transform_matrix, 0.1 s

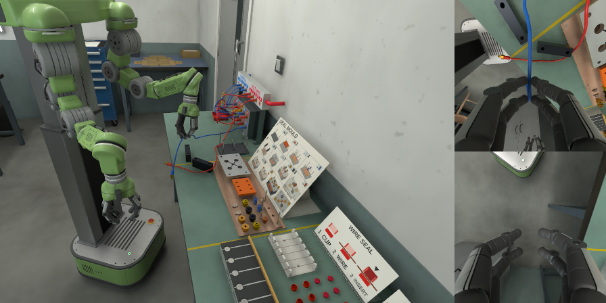R 405 -422 122, 0 0 -100, 82 57 0, 27, tips 18 -21 147, 18 21 146, -18 22 146, -18 -21 146. L 434 46 185, -3 -27 -96, 99 -13 0, 2, tips 18 7 148, 18 -11 148, -18 -10 148, -18 9 148. Base. Camera 837 -938 756, -17 83 -52, 97 24 6
right matrix: -0.569 0.822 -0.001 0.405 0.822 0.569 0.002 -0.422 0.003 0.000 -1.000 0.122; gripper: 0.027; thumb: 0.018 -0.021 0.147; index: 0.018 0.021 0.146; middle: -0.018 0.022 0.146; ring: -0.018 -0.021 0.146
left matrix: 0.124 0.992 -0.033 0.434 0.955 -0.128 -0.266 0.046 -0.269 0.001 -0.963 0.185; gripper: 0.002; thumb: 0.018 0.007 0.148; index: 0.018 -0.011 0.148; middle: -0.018 -0.010 0.148; ring: -0.018 0.009 0.148
base: 0.000 0.000 0.000

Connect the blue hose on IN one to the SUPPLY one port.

right matrix: -0.569 0.823 -0.002 0.405 0.823 0.569 0.003 -0.421 0.003 0.000 -1.000 0.122; gripper: 0.026; thumb: 0.018 -0.022 0.147; index: 0.018 0.022 0.146; middle: -0.018 0.022 0.147; ring: -0.018 -0.022 0.147
left matrix: -0.019 1.000 0.005 0.444 0.963 0.020 -0.268 0.045 -0.268 0.000 -0.963 0.190; gripper: 0.000; thumb: 0.018 -0.018 0.134; index: 0.018 0.023 0.128; middle: -0.018 0.024 0.127; ring: -0.018 -0.024 0.127
